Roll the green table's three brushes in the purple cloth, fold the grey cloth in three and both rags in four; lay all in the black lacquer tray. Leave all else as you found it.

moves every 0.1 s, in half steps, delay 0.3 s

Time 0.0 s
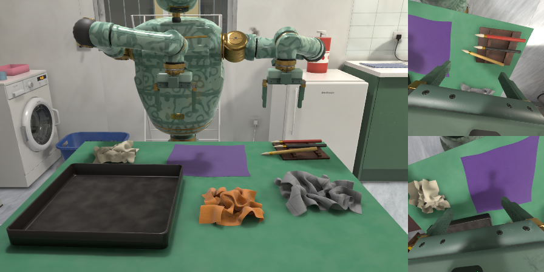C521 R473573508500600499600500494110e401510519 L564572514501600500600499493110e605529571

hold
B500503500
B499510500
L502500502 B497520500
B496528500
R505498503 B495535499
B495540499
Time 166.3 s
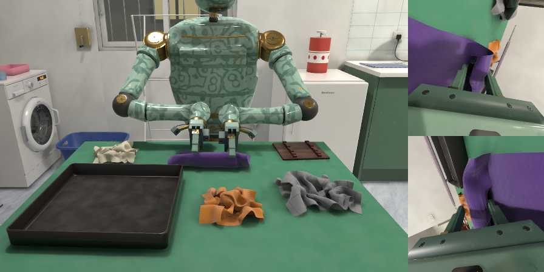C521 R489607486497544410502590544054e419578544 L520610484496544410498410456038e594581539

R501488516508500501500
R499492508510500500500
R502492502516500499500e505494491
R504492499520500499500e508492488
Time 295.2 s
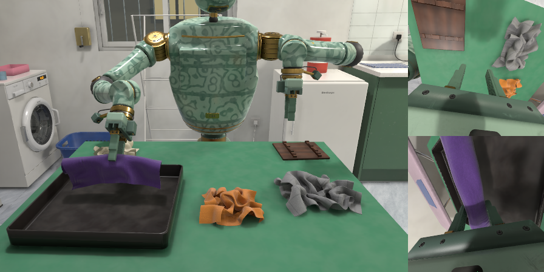C521 R434591444496574433504567574042e400561543 L567577495499599483494483402046e629530542

B505500500
B506500500
B508500500
R498498500 B509500500
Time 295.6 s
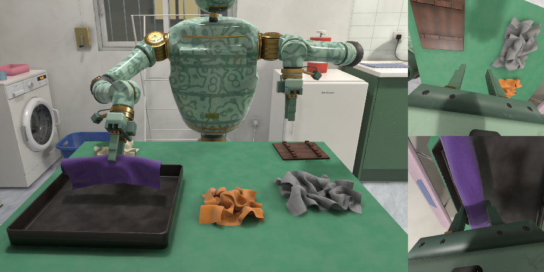C521 R434591444496574433504567574042e400561542 L567577494499599483494483402046e629530541

B509500500
B510500500
B510500500
B510500500
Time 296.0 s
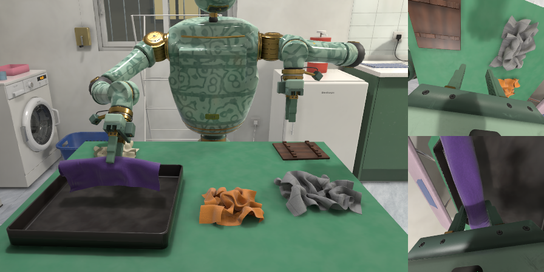C521 R434591440496574433504567574042e400561539 L567577491499599483494483402046e628530537

B510500500
B509500500
B508500499
B508500499
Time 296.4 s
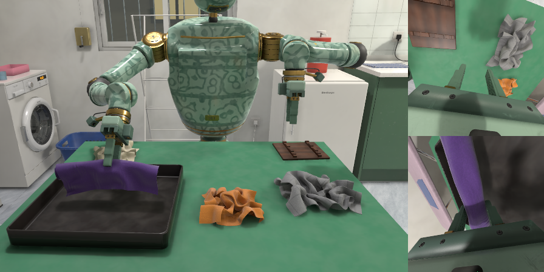C521 R434591436496574433504567574042e400561535 L566577486499599483494483402046e628530533

B507500500
B505500500
B503500500
hold
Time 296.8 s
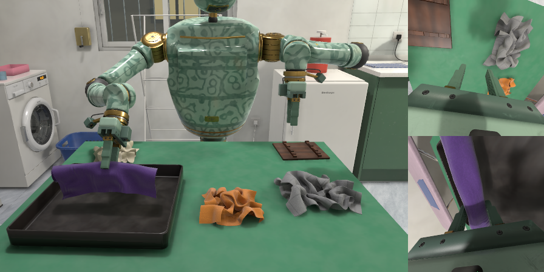C521 R433591432496574433504567574042e399561531 L566577482499599483493483402046e628530529

B501500500
B502500500
B504500500
B505500500
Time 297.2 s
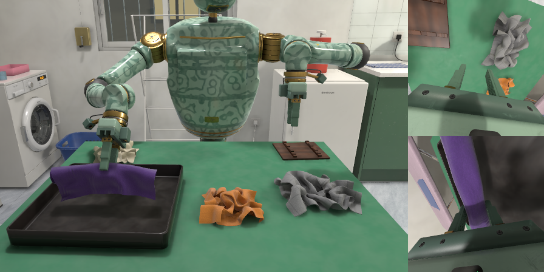C521 R433591431496574433504567574042e399561530 L566577481499599483493483402046e628530528

B507500500
B508500500
B509500500
B510500500
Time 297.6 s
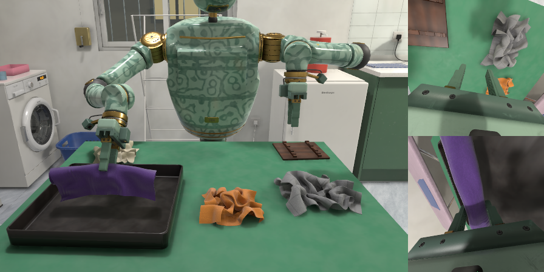C521 R433591429496574433504567574042e399561528 L566577479499599483493483402046e627530526

B510500500
B509500500
B508500500
B508500500
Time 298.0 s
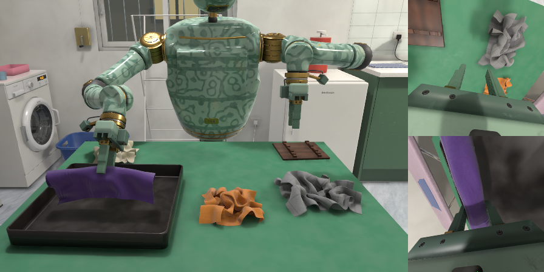C521 R433591425496574433504567574042e399561524 L565577475499599483493483402046e627530522

B507500500
B505500500
hold
hold
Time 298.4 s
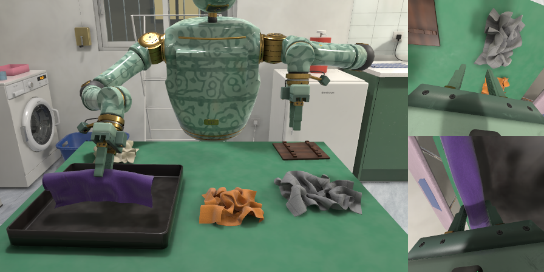C521 R432591421496574433504567574042e399561520 L565577472499599483493483402046e627530518

L500498502
hold
hold
hold
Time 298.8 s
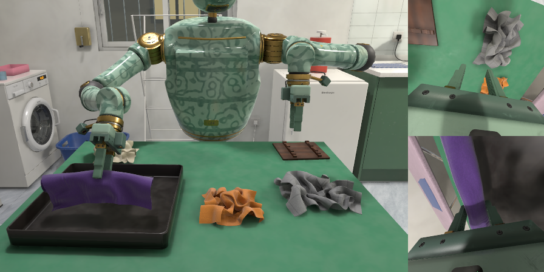C521 R432591420496574433504567574042e399561519 L565577470499599483493483402046e627530517

hold
hold
hold
hold
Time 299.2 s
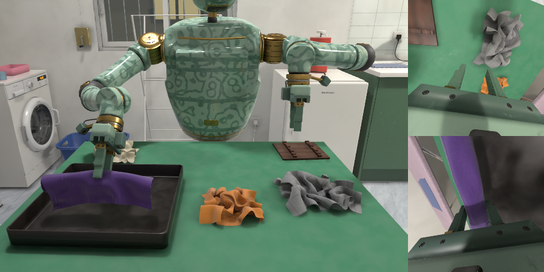C521 R432591420496574433504567574042e399561519 L565577470499599483493483402046e627530517

hold
hold
hold
R500504500
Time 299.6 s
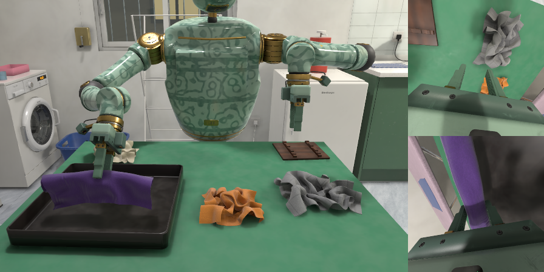C521 R432591420496574433504567574042e399561519 L565577470499599483493483402046e627530517

R500512498
R500518498
R500520498
R499522496
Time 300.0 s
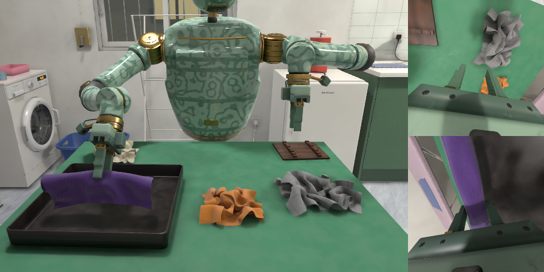C521 R432592420496574433504567574042e399561519 L565577470499599483493483402046e627530517

R499522496
R501520496
R499518494
R499516492
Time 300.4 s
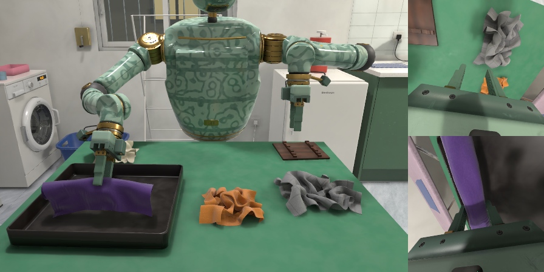C521 R432596419496574433504567574042e400563519 L565577470499599483493483402046e627530517

R498514490
R500512486
R499510482502500500500
R498510478
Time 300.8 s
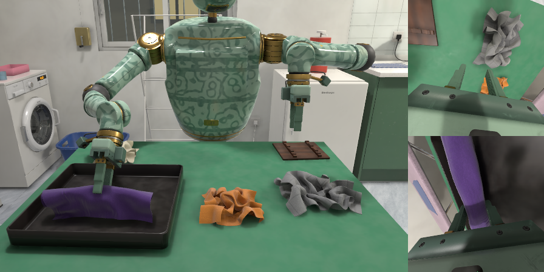C521 R432601417496574433504567574042e401564519 L565577470499599483493483402046e627530517

R500508478502500500500
R500508478
R498508476502500500500
R498506478
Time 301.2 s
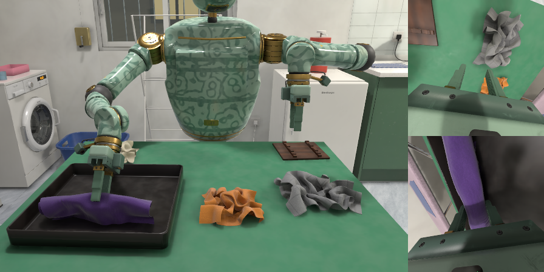C521 R432604413496575434504566575042e405564516 L565577470499599483493483402046e627530517

R499506480502500500500
R499506480
R499504480
R499504482502500500500
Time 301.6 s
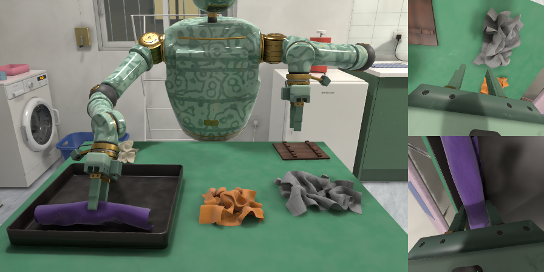C521 R431606408496576435505565576042e410562512 L565577470499599483493483402046e627530517

R497504482
R499502482502500500500
R499504482
R499502482
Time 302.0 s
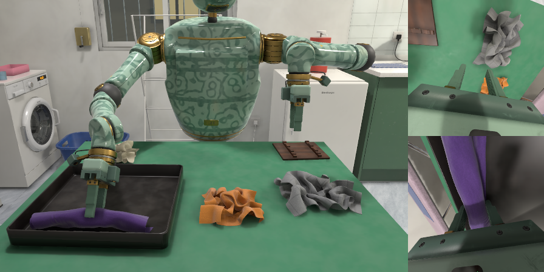C521 R431608403496577437505563577042e415560508 L565577470499599483493483402046e627530517

R500502486
R498500490502500502500
R499500492
hold
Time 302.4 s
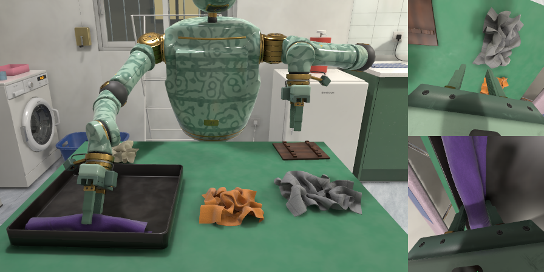C521 R431609399497578438505562578042e422558505 L565577470499599483493483402046e627530517

hold
hold
hold
hold
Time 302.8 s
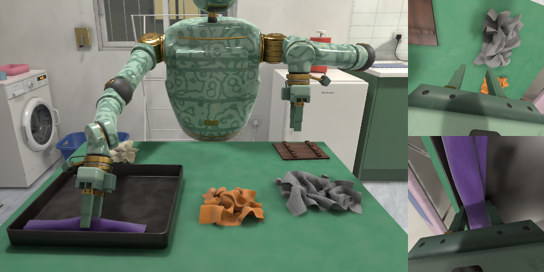C521 R431610397496579439504561579042e426555502 L565577470499599483493483402046e627530517

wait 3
R500496500
hold
R500496502
R500496502
R500494500
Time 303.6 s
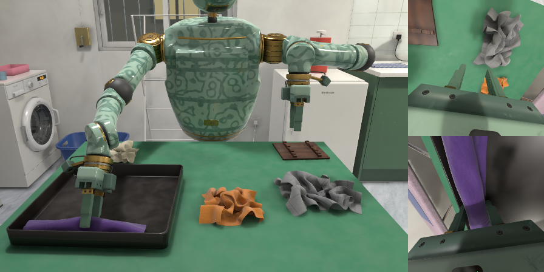C521 R431609397496579439504561579042e426555502 L565577470499599483493483402046e627530517

R500494500500500500513
hold
hold
hold
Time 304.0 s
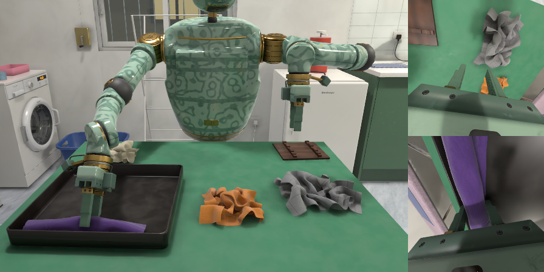C521 R431609397496579439504561579042e426555502 L565577470499599483493483402046e627530517

hold
hold
R501496504
R501494508
R500490514
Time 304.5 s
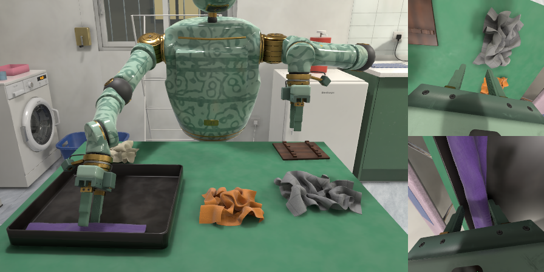C521 R431609397496579439504561579055e426555502 L565577470499599483493483402046e627530517

R500484520
R500482524500500498503
R502478524
R504476522
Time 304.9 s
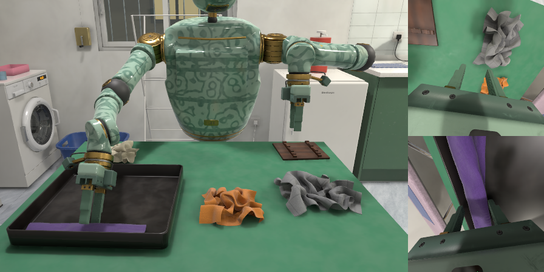C521 R431607399496579439504562579055e422556504 L565577470499599483493483402046e627530517

R507474519504500499500
R513470518506500501500
R523464514508500501500
R529460513510500498500
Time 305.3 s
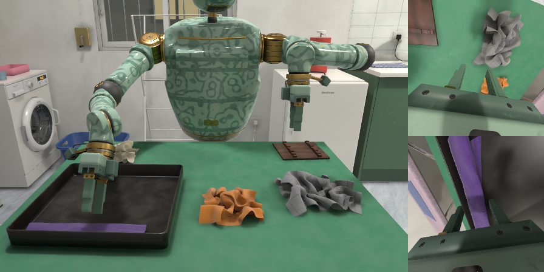C521 R431603404496579438505562578058e415559508 L565577470499599483493483402046e627530517

R533458515510500498500
R535458514512500500500
R537462516512500500500
R540464517512502500497
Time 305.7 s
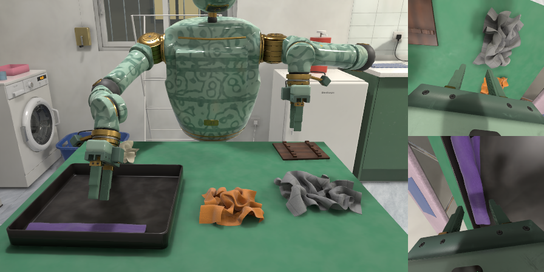C521 R435596407497582443505557582058e414556507 L565577470499599483493483402046e627530517

R544464519510502500500
R546464520510500500497
R553466523512500498500e524476484
R555466523512500498497
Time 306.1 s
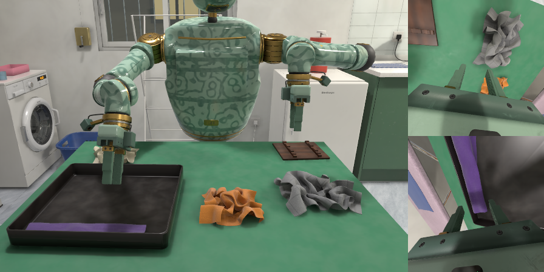C521 R444587410497587450506550586055e418552504 L565577470499599483493483402046e627530517

R555468523510500500500
R548472520508500501497
R540476517508500499500
R526484512506500499500
